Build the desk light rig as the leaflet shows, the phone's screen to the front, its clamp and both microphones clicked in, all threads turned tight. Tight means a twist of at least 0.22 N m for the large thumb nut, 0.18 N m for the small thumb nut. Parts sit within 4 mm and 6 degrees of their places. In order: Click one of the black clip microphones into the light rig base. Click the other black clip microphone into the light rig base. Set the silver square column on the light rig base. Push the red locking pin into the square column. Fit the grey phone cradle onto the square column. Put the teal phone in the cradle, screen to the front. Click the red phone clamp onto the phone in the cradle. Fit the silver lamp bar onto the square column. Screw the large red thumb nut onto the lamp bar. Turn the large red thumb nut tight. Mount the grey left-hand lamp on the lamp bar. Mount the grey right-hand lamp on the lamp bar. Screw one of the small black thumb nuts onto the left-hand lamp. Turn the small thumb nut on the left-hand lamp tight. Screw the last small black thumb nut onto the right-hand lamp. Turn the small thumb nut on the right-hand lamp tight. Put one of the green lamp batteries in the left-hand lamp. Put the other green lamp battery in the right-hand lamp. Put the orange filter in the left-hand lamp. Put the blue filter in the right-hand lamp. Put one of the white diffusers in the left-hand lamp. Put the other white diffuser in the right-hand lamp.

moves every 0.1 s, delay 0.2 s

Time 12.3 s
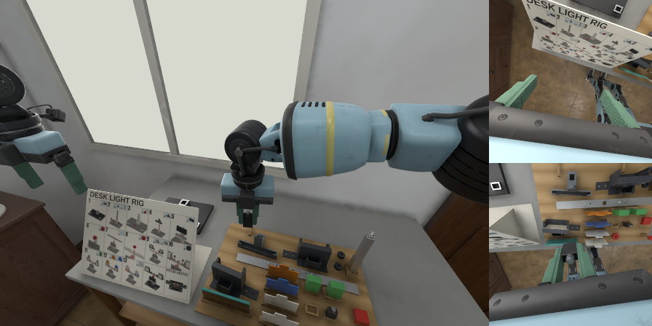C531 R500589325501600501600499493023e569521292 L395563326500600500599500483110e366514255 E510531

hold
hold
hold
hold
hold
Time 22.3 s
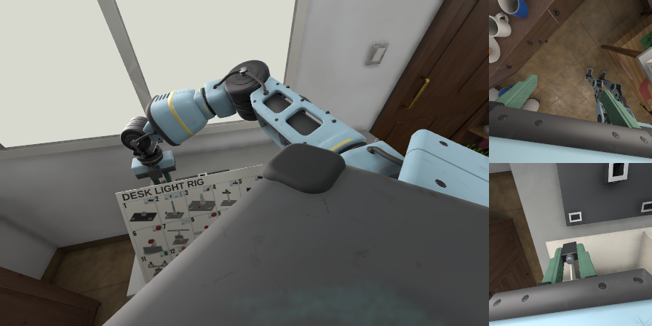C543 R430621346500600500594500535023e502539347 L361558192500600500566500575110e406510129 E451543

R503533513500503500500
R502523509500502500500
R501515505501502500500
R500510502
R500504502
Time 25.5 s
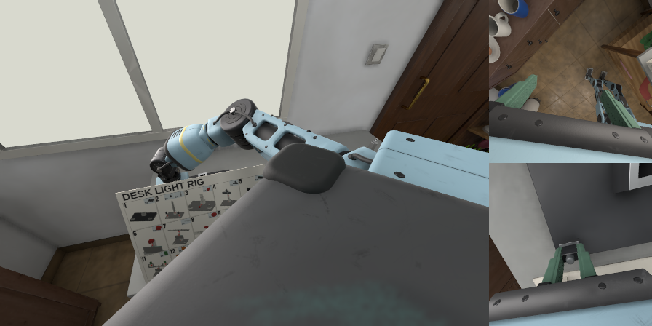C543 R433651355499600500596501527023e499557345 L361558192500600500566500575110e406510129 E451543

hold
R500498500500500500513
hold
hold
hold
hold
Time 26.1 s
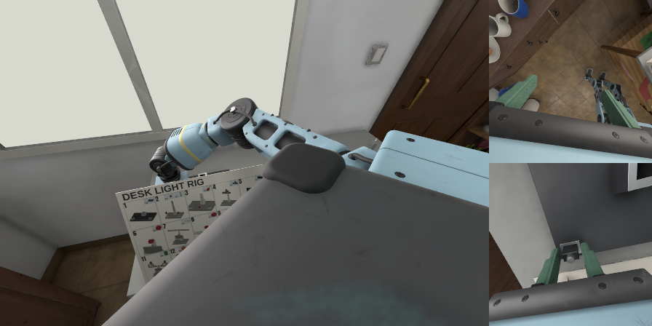C543 R432650355499600501596501527036e499557346 L361558192500600500566500575110e406510129 E451543

hold
hold
R500482499
R503465500
R517460501
R532467499
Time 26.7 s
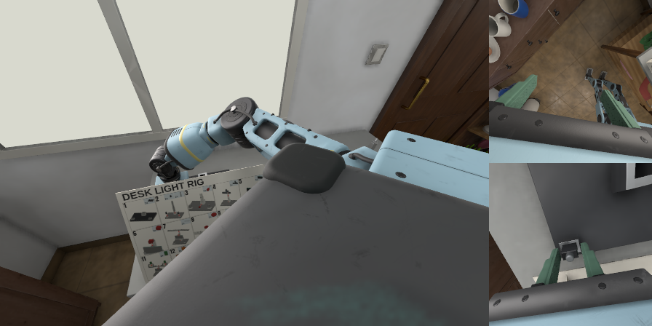C543 R433647354499600500596500527036e500555346 L361558192500600500566500575110e406510129 E451543

R541471500
R544473500
R545474500
R545474500499500500503e551488509
R545473500e552492506
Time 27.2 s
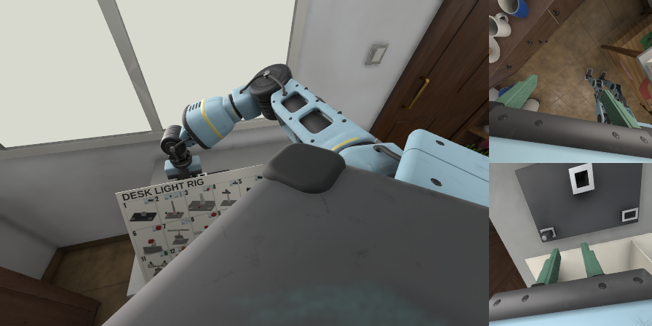C543 R449628355499600501596501527036e519539355 L361558192500600500566500575110e405510129 E451543

R545473500
R545474500499501499500
R544474500
R544474500
R545474500
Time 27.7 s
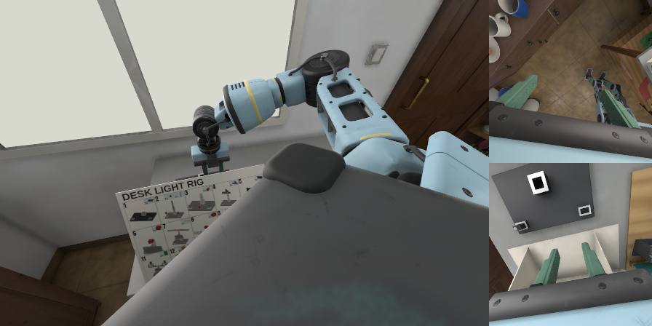C543 R474614355499600501596501526039e548534357 L361558192500600500566500575110e405510129 E451543

R545473501
R544473501
R544474500
R545475500
R548482501
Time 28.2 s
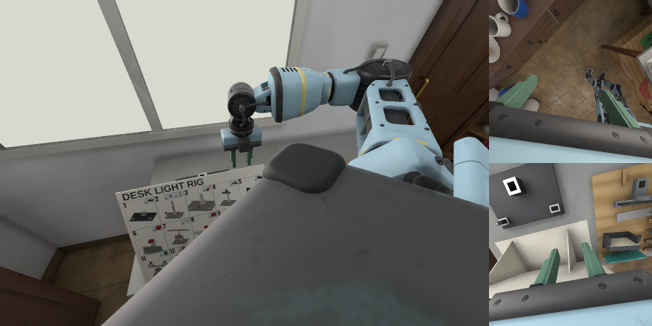C543 R498599356499600501596501526039e576537351 L361558192500600500566500575110e405510129 E451543

R550492501
R549505500e534537470
R548517500e532537467
R547523500499501499500e532527463 Le500500500
R547524500e531517459
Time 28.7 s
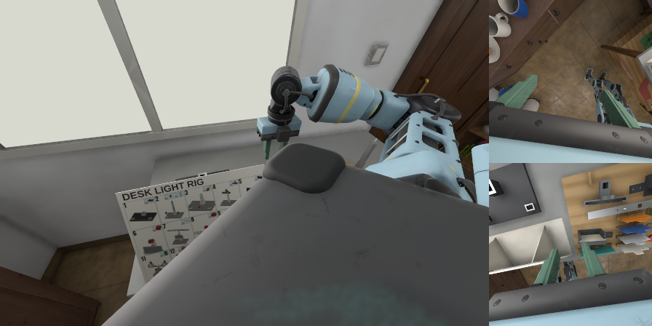C543 R525592356499600501597501526039e599553337 L361558192500600500566500575110e406510129 E451543

R547524500e529509458
R547523500e525506458
R547522500e521508458
R546524500e516511460
R546524500e513510461
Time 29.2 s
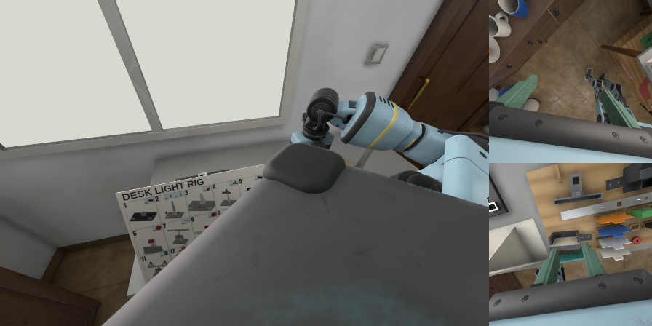C543 R550605356499600500597501525039e615562315 L361558192500600500566500575110e406510129 E451543

R546523500e510507464
R546523500e508505467
R546523500501501499500e506504470
R546523500e504504474
R546523500e503500479
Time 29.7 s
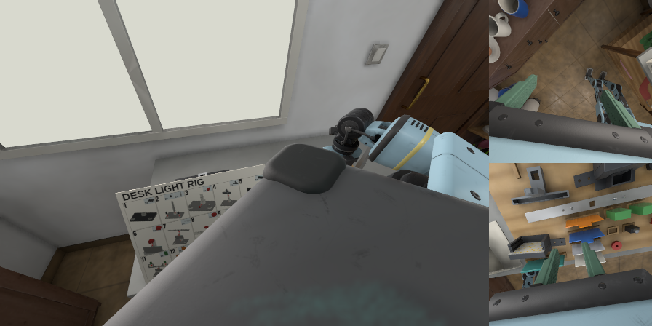C543 R576618356499600499597501525039e622567294 L361558192500600500566500575110e406510129 E451543

R546524499e505487485
R546523499e506476491
R545522500e505475497
R542521500e503484500
R534516500
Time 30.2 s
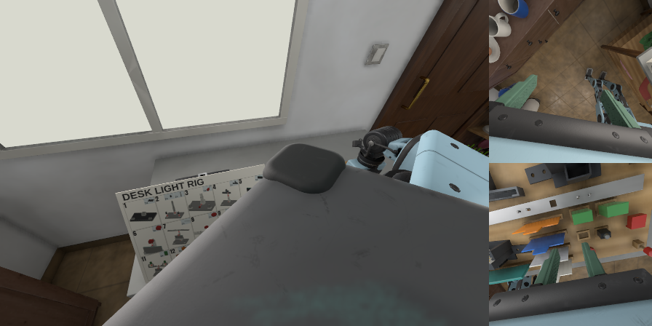C543 R602631357499600500597501524039e625562284 L361558192500600500566500575110e406510129 E451543

R524511500
R516508500
R509505500
R504502500
hold
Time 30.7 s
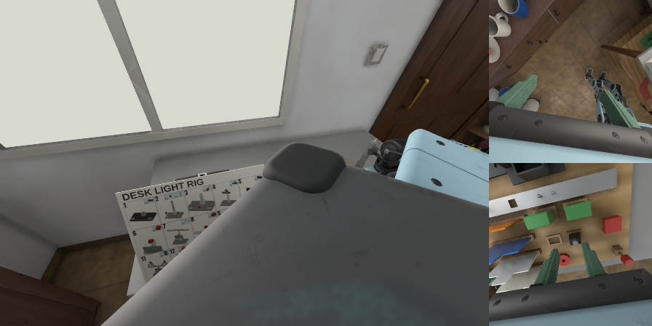C543 R618639357499600500597500524039e625559284 L361559192500600500566500575110e405510130 E451543

hold
R501513500e499496507
R502525501500501499500e499497511
R502527501
R500522501501500500500
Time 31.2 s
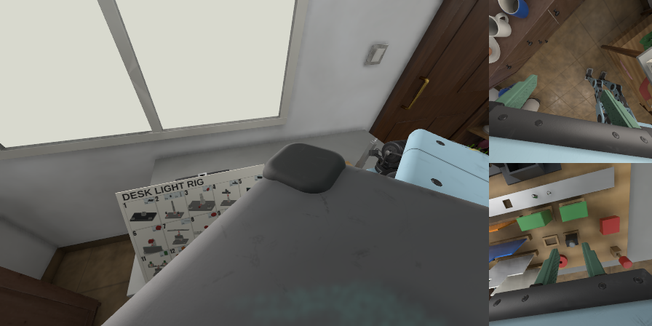C543 R620642357500600500597500524039e625558285 L361558192500600500566500575110e406510129 E451543

R501516499
R499509500
R500505500
hold
R500500500
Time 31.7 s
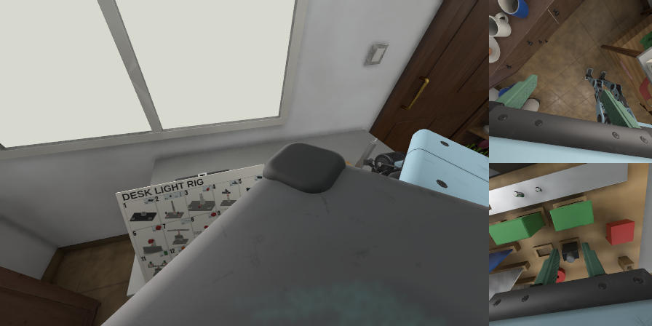C543 R620653357500600501597500524039e624561289 L361559192500600500566500575110e405510130 E451543

R499500500500500500461
R500500500
hold
hold
hold
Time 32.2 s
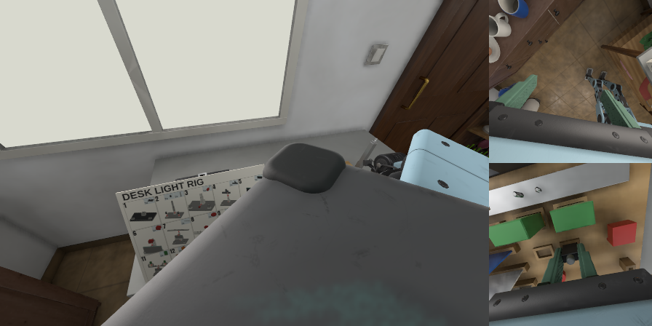C543 R620653357500600501597499524024e624562289 L361559192500600500566500575110e405510129 E451543

hold
R495483500e501494495
R489466501e503486492
R475462502e503484496
R464466503e502486502
R459470504e500488507
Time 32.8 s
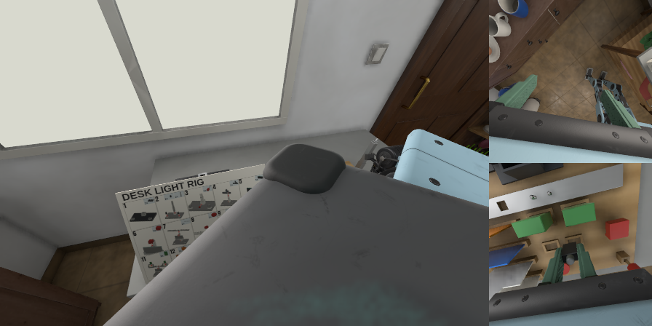C543 R617644357501600501597499524023e625558287 L361558192500600500566500575110e405510129 E451543

R457472504e499491510
R455474504e498494513
R454476505e497496518
R452482505499499501500e495499523
R450486505e493500528
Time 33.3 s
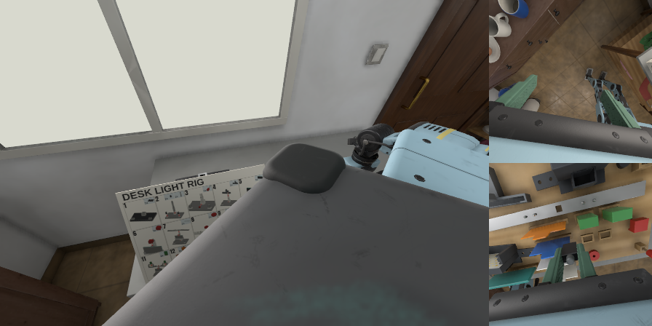C543 R593628359501600501597499524023e625552290 L361558192500600500566500575110e406510129 E451543

R449488505e491500531
R449488505e488500534
R449489504e485501536
R449488505500499500500e482501538
R449488505
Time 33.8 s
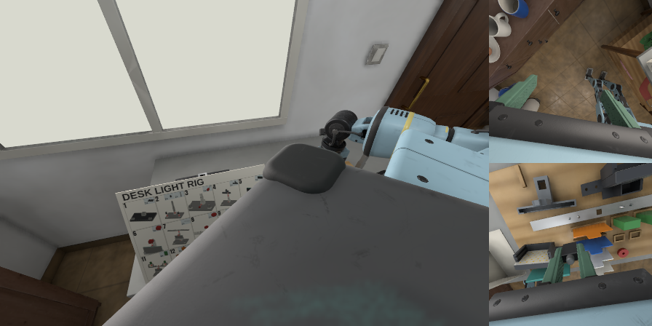C543 R565620361500600500597500525023e621552306 L361558192500600500566500575110e406510129 E451543

R449488505
R449488505
R450489505
R450491505500499501500
R449495504
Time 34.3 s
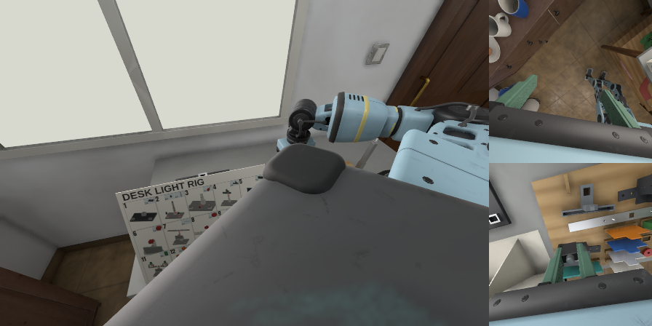C543 R537613364501600500597499526023e608550328 L361558192500600500566500575110e406510129 E451543

R451506504
R454518504
R458527504e458498525
R461533504
R463535505
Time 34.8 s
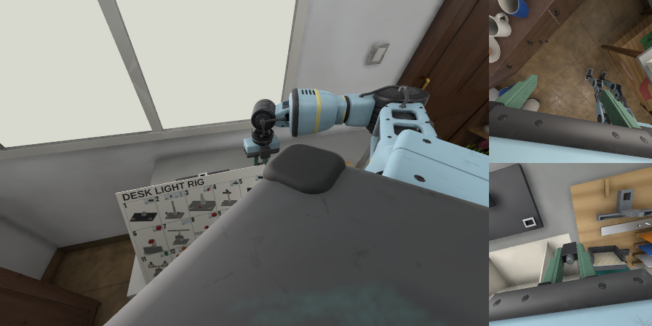C543 R510617366500600500596500526023e587548346 L361558192500600500566500575110e406510129 E451543

R464537503500499500500
R463535504
R465533504
R473526503
R481518502
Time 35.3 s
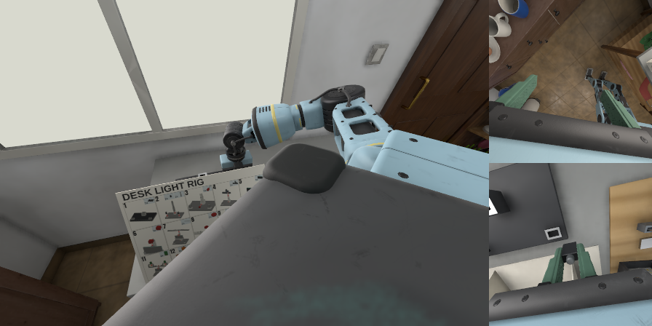C543 R489636368501600499596500527023e562551356 L361558192500600500566500575110e406510129 E451543

R488512502
R493508501
R496504501
hold
hold
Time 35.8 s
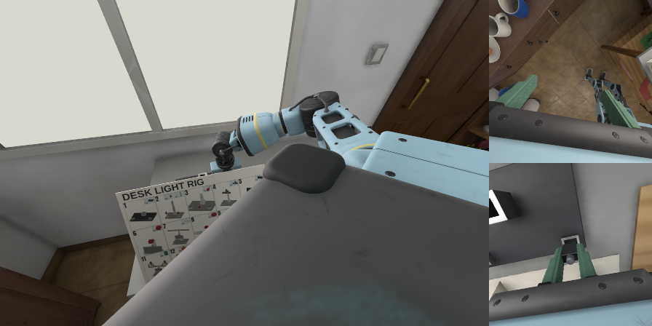C543 R480644368500600500596500527023e550556358 L361558192500600500566500575110e406510129 E451543

hold
hold
hold
R501499500
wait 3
R501506500
R502511500501499501500
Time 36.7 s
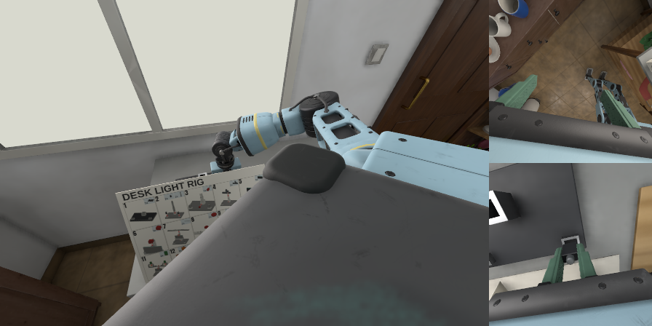C543 R480644368500600500596500527023e550556358 L361558192500600500566500575110e406510129 E451543

R501511500
R500507500
R500504500
hold
hold
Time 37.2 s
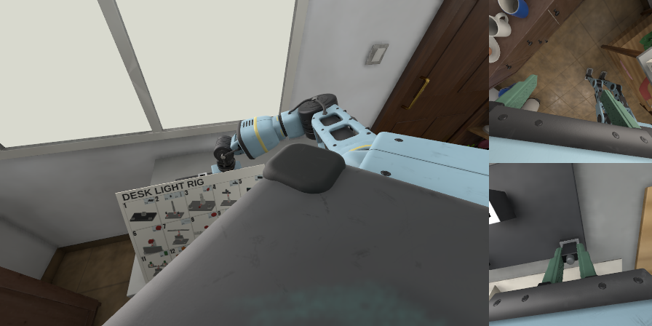C543 R481648368499600501596501528023e549558358 L361558192500600500566500575110e406510129 E451543

hold
R500504500
R500508500
R500508500e495500500
R500506500
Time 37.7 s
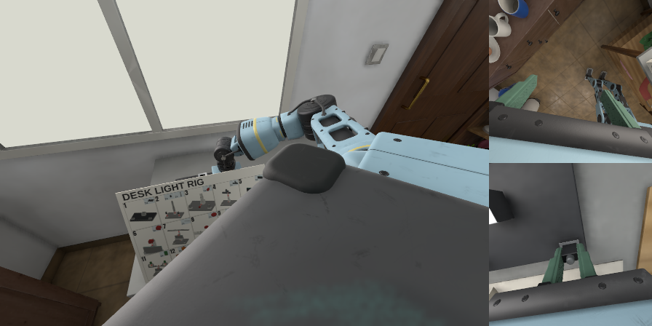C543 R481650369499600501596501528023e549559358 L361558192500600500566500575110e406510129 E451543

R500509500
R501511500
hold
hold
R501507500
R501503500
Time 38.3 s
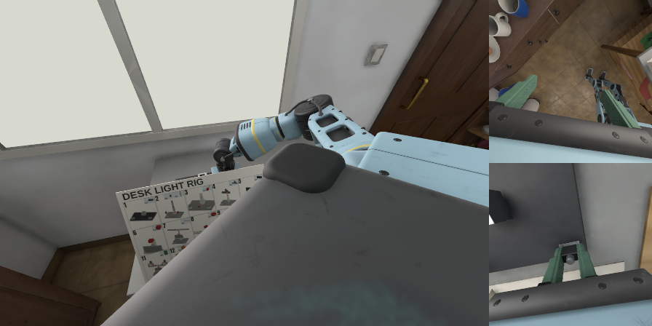C543 R480651369499600501596500528023e547559358 L360559192500600500566500575110e405510130 E451543

R500501500
R500499500
hold
R500498500
hold
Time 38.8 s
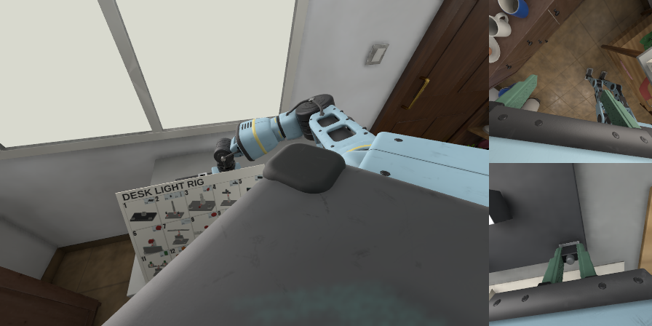C543 R481651369499600501596500528023e548558358 L361558192500600500566500575110e405510129 E451543

hold
R500498500500500500513
hold
hold
hold
hold
